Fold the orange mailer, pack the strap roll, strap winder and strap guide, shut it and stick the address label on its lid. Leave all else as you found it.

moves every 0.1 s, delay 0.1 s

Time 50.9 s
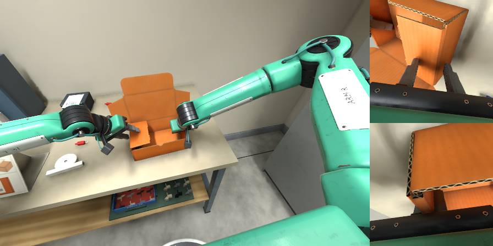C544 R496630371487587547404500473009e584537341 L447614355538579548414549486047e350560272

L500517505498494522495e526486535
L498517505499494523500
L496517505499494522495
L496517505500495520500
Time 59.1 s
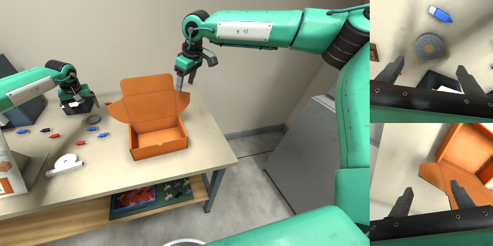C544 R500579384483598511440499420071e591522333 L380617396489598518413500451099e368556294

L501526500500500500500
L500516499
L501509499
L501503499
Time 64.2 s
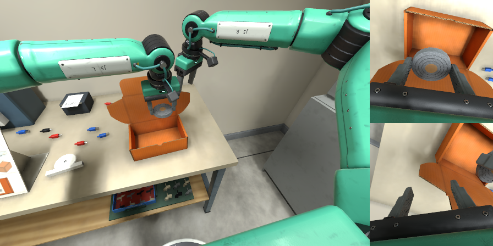C544 R500579384483598511440499420071e590522333 L480590358494598519404500472070e398529307

L504532505e505517507
L502522503
L501511501
L500503499
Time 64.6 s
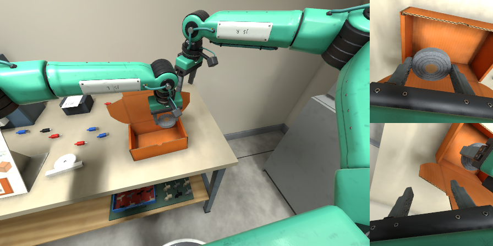C544 R500579384483598511440499420071e590522333 L482603360494598520404500473070e401537310

hold
hold
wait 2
L500507500
L500517500
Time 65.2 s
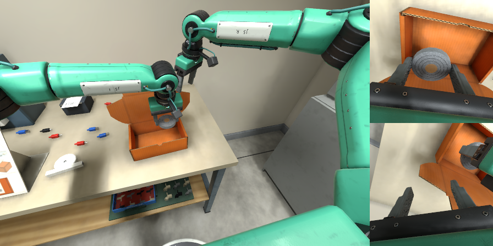C544 R500579384483598511440499420071e590522333 L482604360495598520404500473070e401538310

L500526499
L500531499
L500533499
L500532499
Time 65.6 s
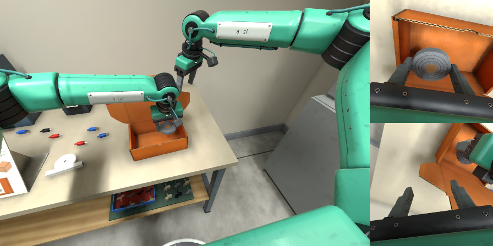C544 R500579384483598511440499420071e590522333 L482614361494598520404500473070e401543312

L499528499500500500500
L499523499
L499518498
L500512499
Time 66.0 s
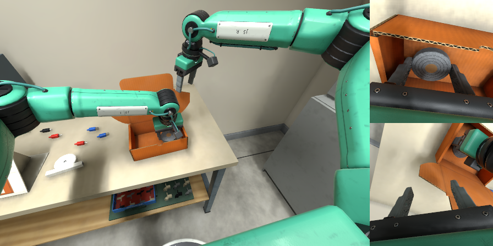C544 R500579384483598511440499420071e590522333 L482629361494598520404500473070e402552313

L500506499
hold
hold
L500499499500500500510
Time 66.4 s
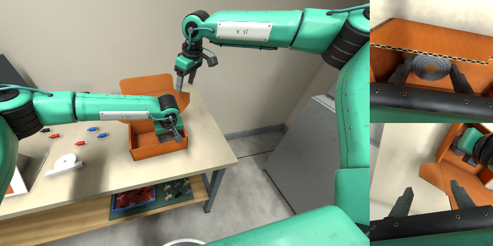C544 R500579384483598511440499420071e590522333 L482631361494598520404500473070e403553314

L500499499500500500508
hold
L499499499
L499492499
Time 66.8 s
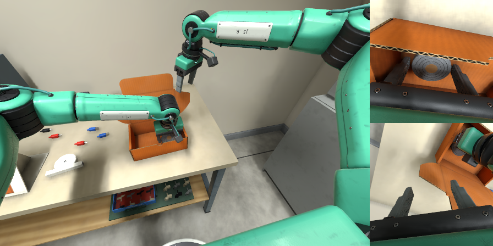C544 R500579384483598511440499420071e590522333 L482631361494598520404500473078e403553314

L499481499
L500468499
L500456499
L499451499
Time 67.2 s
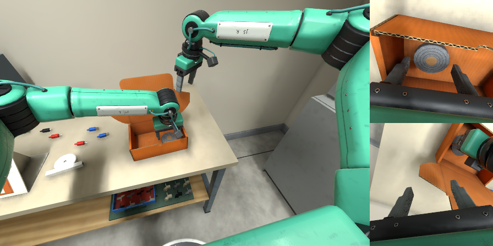C544 R500579384483598511440499420071e590522333 L482623361494598520404500473078e402549313

L499452499
L491456493499494499503e491476491
L474461480499485498500
L460469470499478497503
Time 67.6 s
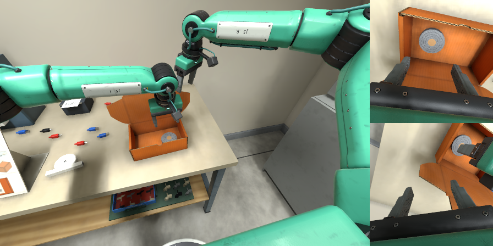C544 R500579384483598511440499420071e590522333 L480603360494598519405500470081e399537310

L453480465498474497500
L451490463498473497504
L451496462498472497500e454497466
L450499464498471496503e456500463
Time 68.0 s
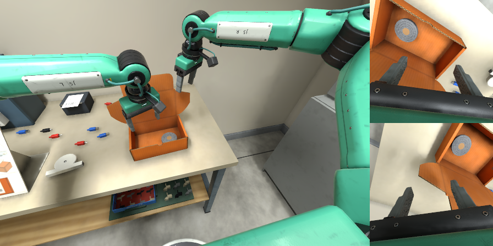C544 R500579384483598511440499420071e590522333 L461593346492599515422504438088e381532298

L448500467498471496500e457504460
L445501473497472497504e458507458
L442500481497473497500e462509457
L440500488498473497503e467511457
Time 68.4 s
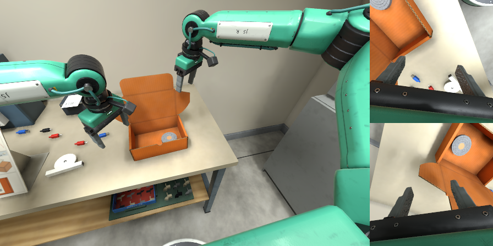C544 R500579384483598511440499420071e590522333 L438593333493599509456505410095e362532281

L440500494498474497500e472511459
L441501498498475497503
L441504499498476498500
L444513498498477498500
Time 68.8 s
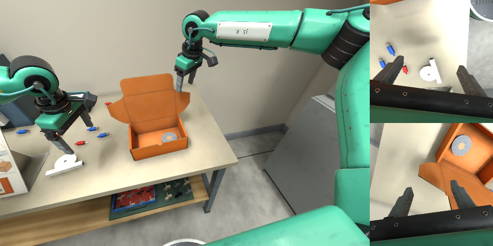C544 R500579384483598511440499420071e591522334 L412593330496600504495504400101e348537262

L449525498499479498500
L457532499499483499503e491516482
L468533499499487499500e494513488
L478529499500490499500e496511492
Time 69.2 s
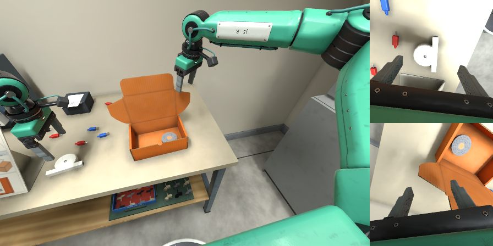C544 R500579384484598511440499420071e591522334 L389603331499600500526500404104e342545250

L485522498500493500500
L491513499500496500500
hold
hold
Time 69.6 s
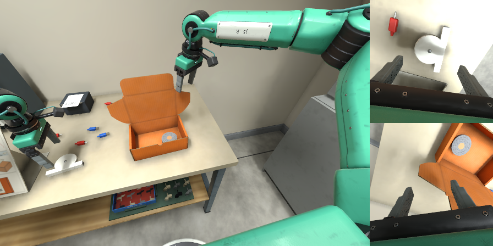C544 R500579384484598511440499420071e591522334 L381614330501600499538499407104e340549247

L501498500
hold
L502510500
L504530502
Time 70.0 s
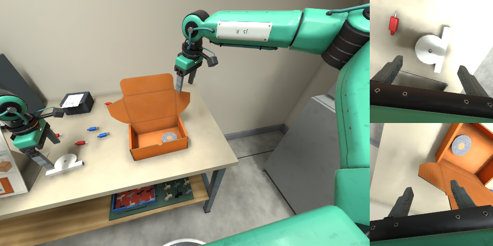C544 R500579384484598511440499420071e591522334 L381614331500600500537499407104e340549247

L504538503500499501500
L502532501
L501521499
L500512499
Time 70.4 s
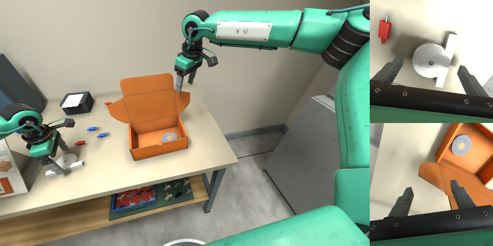C544 R500579384484598511440499420071e591522333 L382628332500600499538499408104e341553250

L500506499e501499503
L501502499
hold
hold
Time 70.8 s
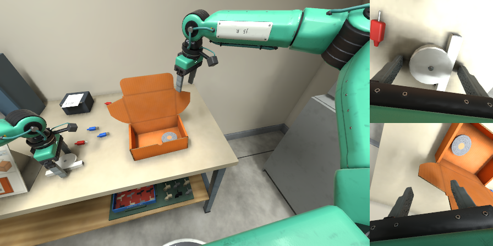C544 R500578384484598511440499420071e591522333 L382632332500600500538500408104e341553251

L501499499500500500489
hold
hold
hold
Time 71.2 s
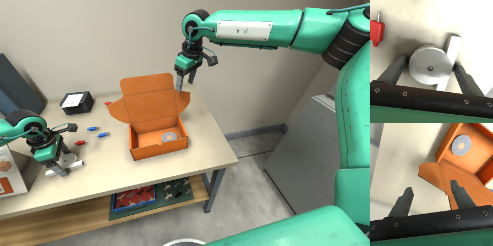C544 R500578384484598511440499420071e591522333 L382632331500600500538500408093e341554251

L500498500500500500478
hold
hold
L501499499
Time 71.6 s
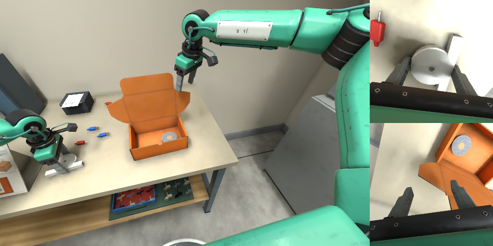C544 R500578384484598511440499420071e591522333 L382632332500600499538500408075e341554251

L501499499501500500495
hold
L501499499500500500500
hold
hold
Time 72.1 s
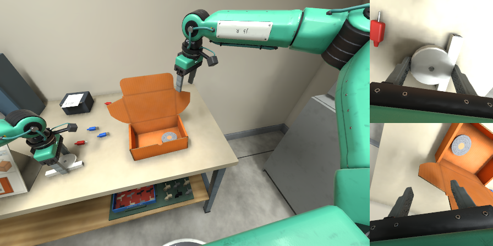C544 R500578384484598511440499420071e591522333 L382632332500600500538500408075e341554250

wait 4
L501484500
L504468500500501500500
L516456499500507500500
L530451498500515500500
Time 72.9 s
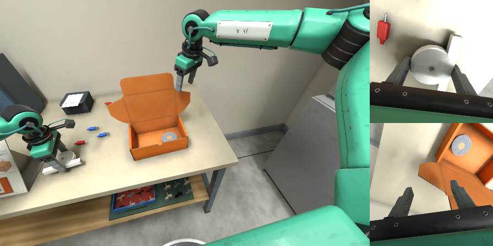C544 R500578384484598511440499420071e591522333 L382625332500600500538500407075e341552250

L542456498500521500500e508482518
L550465498500524500500e511480524
L555479498500526500500
L557490498499528500500
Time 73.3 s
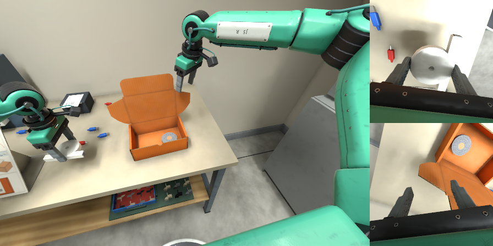C544 R500579384484598511440499420071e591522334 L399607331500600500509500400075e344545256

L557496500500529499500
L556497502500529499500e523493539
L551498508500529500500
L546498516500529500500
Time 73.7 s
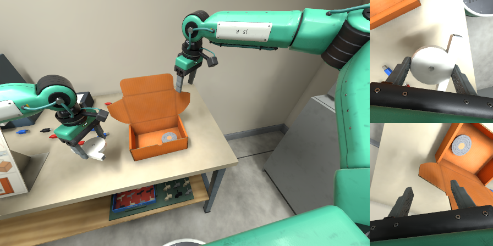C544 R500579384484598511440499420071e591522333 L424605330500600500466500406075e352541271

L541498524500529499500
L537498529500529499500
L535498531500528500500e533502535
L535498531501528500500e536499533
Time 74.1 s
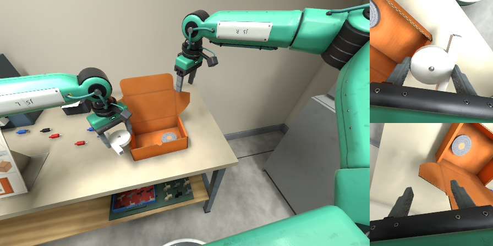C544 R500579384484598511440499420071e590522333 L443604340500600499428500431075e366541288

L531498528501525500500
L525498523501521500500
L519498517501516499500
L513499512500511499500
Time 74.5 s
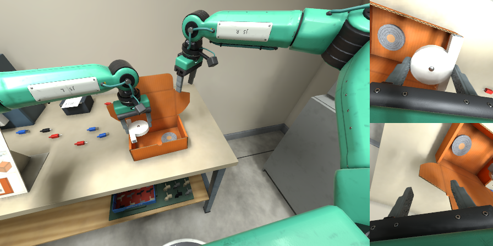C544 R500579384483598511440499420071e590522333 L457604352500600500407499463075e380541300

L506499506500506500500
hold
hold
hold
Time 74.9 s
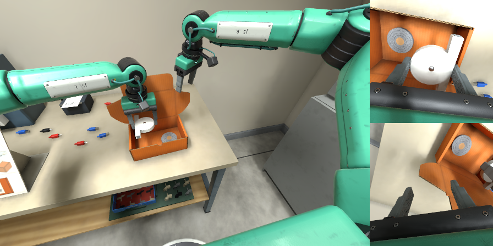C544 R500579384483598511440499420071e590522333 L460604356500600499404500473075e384542303

hold
hold
hold
L499499498
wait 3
